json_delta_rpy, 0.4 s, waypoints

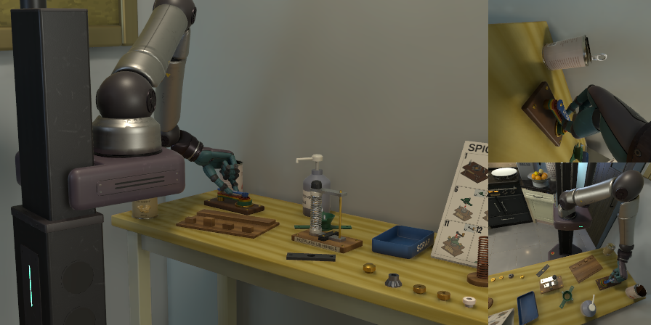R 510 243 823, 20 -61 -77, 97 21 10, 3, tips 15 33 124, 16 58 126, 7 45 65, -10 42 58, -22 41 52. Base. Camera -663 -1308 1281, 60 77 -19, 79 -62 0

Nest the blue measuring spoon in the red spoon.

{"arm": {"position": {"x": -0.4, "y": 0.7, "z": -6.9}, "rotation": {"roll": 0.2, "pitch": 0.4, "yaw": 0.0}, "grip": 0.00, "thumb": {"thumb_x": 0.7, "thumb_y": 8.1, "thumb_z": -2.5}, "index": {"index_x": 1.0, "index_y": -7.6, "index_z": -2.9}, "middle": {"middle_x": -0.1, "middle_y": -0.6, "middle_z": 0.5}, "ring": {"ring_x": -0.1, "ring_y": 0.2, "ring_z": -0.2}, "little": {"little_x": 0.3, "little_y": 0.0, "little_z": -0.1}}}
